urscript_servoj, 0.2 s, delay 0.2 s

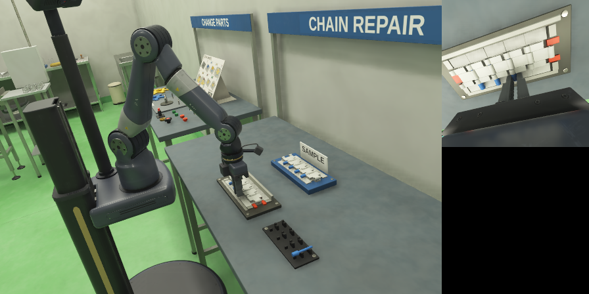R joints 42 36 103 0 41 -42, 349 -259 31, 0 -1 -100, 0 -100 1, 10. Torso joints 518. Base. Camera 58 -1118 614, 26 87 -41, 92 -35 -15
servoj([0.7302, 0.6202, 1.8016, -0.0033, 0.7141, -0.7285])
rq_move(232)
set_torso([0.518])
set_base([0.000, 0.000, 0.0000])

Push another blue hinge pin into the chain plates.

servoj([0.7278, 0.6234, 1.7967, -0.0036, 0.7163, -0.7260])
rq_move(205)
set_base([0.000, 0.000, 0.0003])
